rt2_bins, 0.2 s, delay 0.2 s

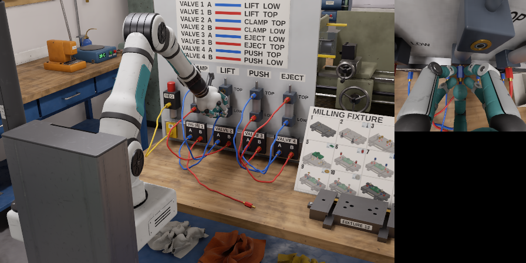R 789 69 191, 63 -16 -76, -63 -68 -37, 25, tips 0 -24 147, 23 -7 146, 9 13 146, 12 -17 93, -15 -5 145. Base. Camera -719 -664 799, 81 45 -38, 47 -88 -3

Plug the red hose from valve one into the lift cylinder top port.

0 126 128 131 128 128 128 216 128 128 128 128 128 128 128 128 128 128 128 128 128 128 128 128 128 128
